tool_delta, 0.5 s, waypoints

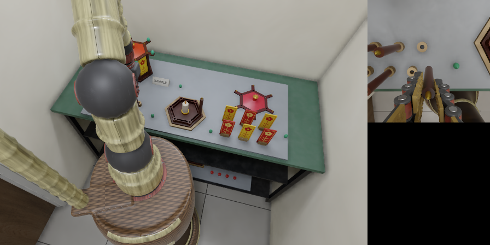R -225 853 711, 0 100 0, 98 0 -21, 16. Base. Camera 1039, 1 84 54, 100 -2 0

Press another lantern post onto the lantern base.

R579689497499500500484 B500500500
